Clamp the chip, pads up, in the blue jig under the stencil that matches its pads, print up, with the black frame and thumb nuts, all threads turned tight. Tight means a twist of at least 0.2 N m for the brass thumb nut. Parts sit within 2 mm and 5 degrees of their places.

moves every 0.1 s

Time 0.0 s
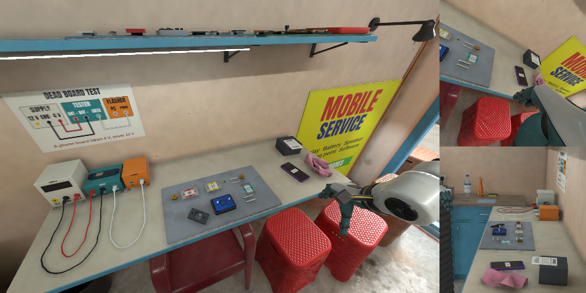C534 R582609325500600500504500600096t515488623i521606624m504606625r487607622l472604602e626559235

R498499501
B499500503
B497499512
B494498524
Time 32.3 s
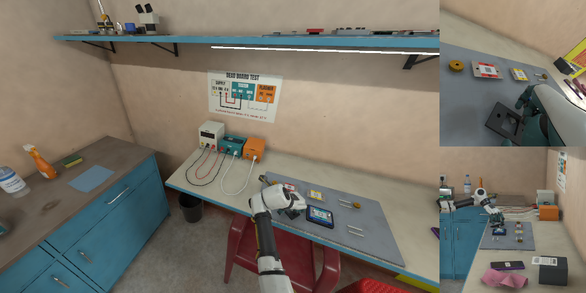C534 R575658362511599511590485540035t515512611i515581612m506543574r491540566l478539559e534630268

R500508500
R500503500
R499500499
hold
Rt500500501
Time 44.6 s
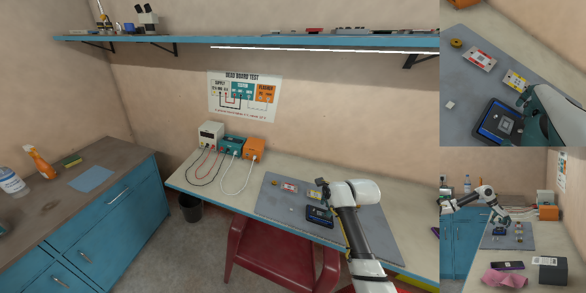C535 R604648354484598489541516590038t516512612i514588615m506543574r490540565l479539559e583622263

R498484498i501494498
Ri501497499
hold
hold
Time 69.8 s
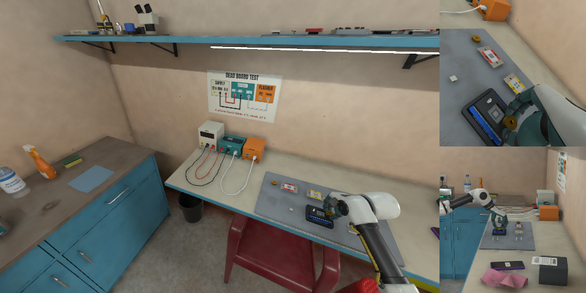C534 R610650351499600500521500598018t515531624i524564625m506564625r490541558l479540553e591621250

R499498499500553499500
R499498499499556500500
R499498500499557500500r500501499l500501499
R499498500499557499500
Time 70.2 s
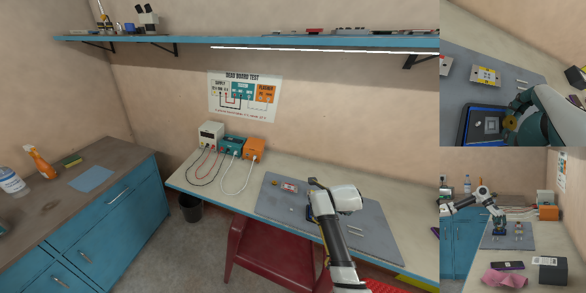C535 R610650351499600501585501553018t515530624i524563625m506564625r490542557l478541552e572628263

R498498500499556499500
R498498500499556499500
R499497500499556499500
R499497500499554499500
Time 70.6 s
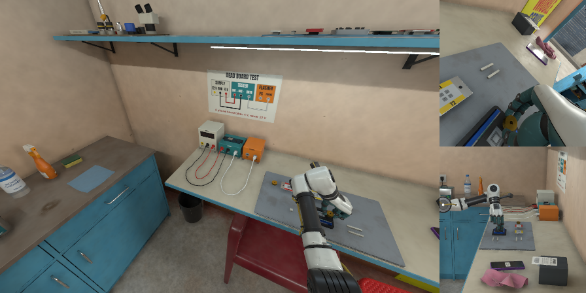C535 R610650351500600501597501474018t515530624i524563625m506563625r490542556l478542551e562619282

R499497500499550500500
R498497499500541500500
R499497499500534500500
R499497500500531500500
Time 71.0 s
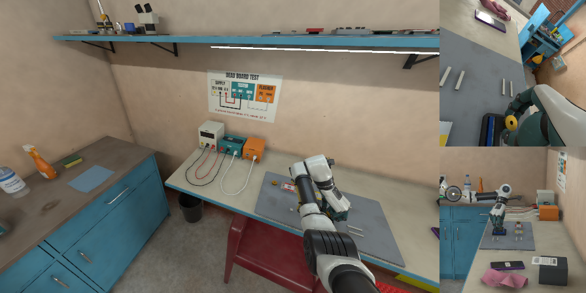C535 R610650351500600501567500426018t515530624i524563625m506563625r490542556l478542551e562603296

R499497499500525500500
R498497499500513500500
R498497499500504500500t501510497i499494498m500495498r500501499
hold
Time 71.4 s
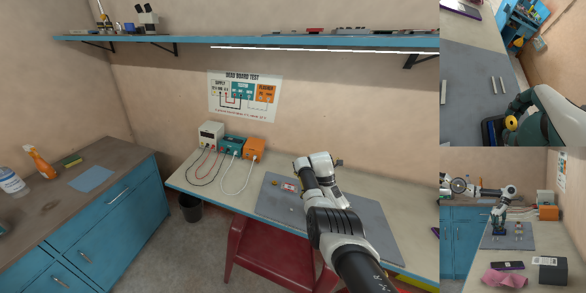C535 R610650351500600500543500410018t515530624i524563625m506564625r490543556l478542551e563593302

Rt501512497m500494498
R499497498500499500500t500507499i499496499m500496499
R499497499500496500500t500501500i500499500m500499500
R498497499500490500500t500498500i500502500m500502500
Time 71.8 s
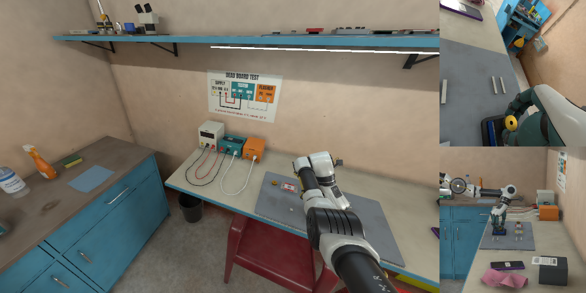C535 R610650351500600500545500411019t514529624i524563625m506564625r490543556l478542551e563594302

R498498499500479500500t500496500i500503500m500504500
R498498498500470500500
R498498498500465500500t500498500i500501500
R499499498500457500500i500502500r500499501l500500501
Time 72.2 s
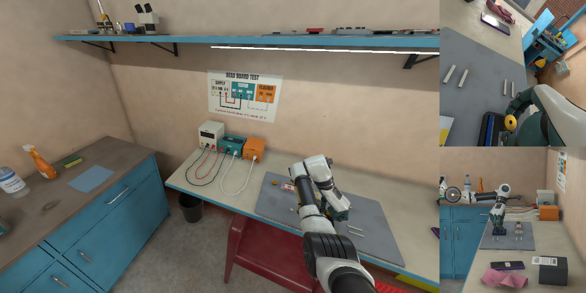C535 R610650351500600500576500435026t514526624i524567626m506568625r490543556l478542551e561609293

R499499498500450499500
R499499497500446499500r500500503l501498502
R499498498500445500500r500499504l500499503
R499498498500445500500r500499503l501498505
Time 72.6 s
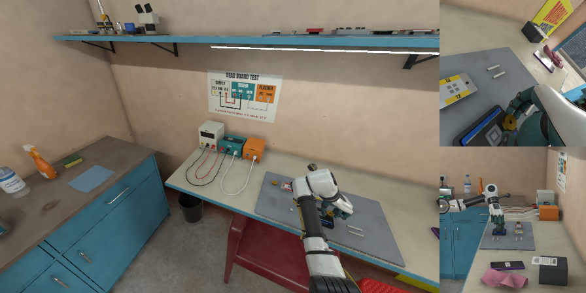C535 R610650351500600500600500507027t514526624i524568626m506568625r490542559l478541553e564624274

R499498499500445500500t501499500r500497504
R499498499501443500500r500498504l500500503
R500498499501444500500l500500502
R500498498500446500500r500500502l500500502
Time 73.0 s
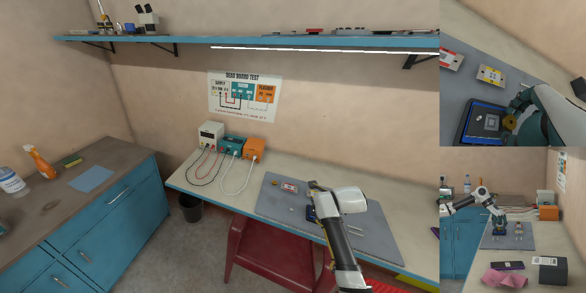C534 R610650351501600500562500578028t515525624i524568626m506568625r490540563l478540558e578627257

R499498499500447501500r500500502
R499498499500450501500
R500498499500453501500l501499501
R501498500500453502500r500501501
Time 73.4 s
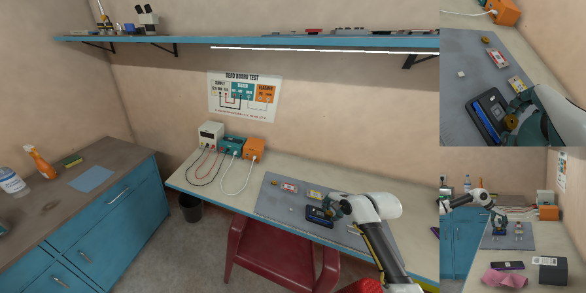C534 R610650350502600500493501600028t515525624i524568626m506568626r490540565l478539559e596618250

R501497500500453502500
R501497500500454501500
R500498500500453501500
R500498500500452501500
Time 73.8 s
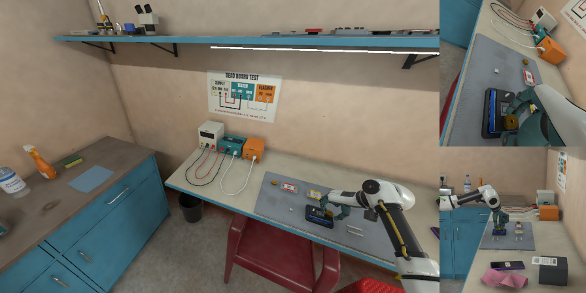C534 R611650350501600500430501572028t515525624i524568626m506569626r490540566l479539560e598610262

R499497500500459500500
R498497500500465500500
R499497499500468500500
R499497499500473500500
